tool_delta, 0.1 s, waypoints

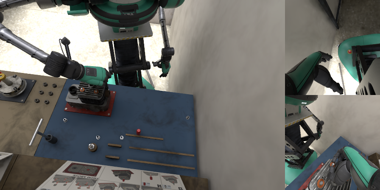R -152 577 388, -3 98 21, 99 0 15, 6, tips 17 31 106, 18 60 108, 7 44 68, -10 42 60, -21 40 54. L 163 886 707, -39 76 52, -56 -65 51, 96, tips 15 12 123, 21 -106 124, 4 -106 125, -13 -107 122, -28 -104 102. Base. Camera 1522, 5 87 48, 100 -6 0

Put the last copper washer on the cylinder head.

R500500500500499500498t500501500i500498500m500500500r500500500l500500500 L500499500501500500500 B500500500
